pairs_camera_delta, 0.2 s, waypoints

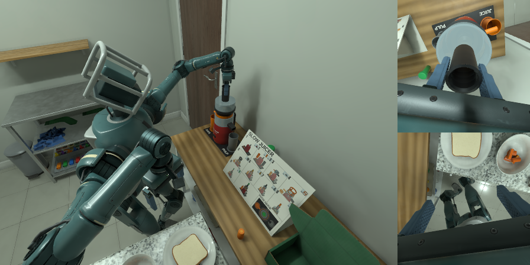R -97 185 614, 4 76 64, -61 53 -59, 110. L 157 -241 1135, 4 77 64, 4 -64 77, 47. Base. Camera 939, -4 -76 -65

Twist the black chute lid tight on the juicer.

R: position x=+0 y=+1 z=+0 rotation rx=-0.1 ry=-0.3 rz=-0.1 | L: position x=+0 y=+19 z=+18 rotation rx=+0.0 ry=-0.1 rz=+0.1 grip=-17 | base forward=+0 left=+0 turn_left=+0.0
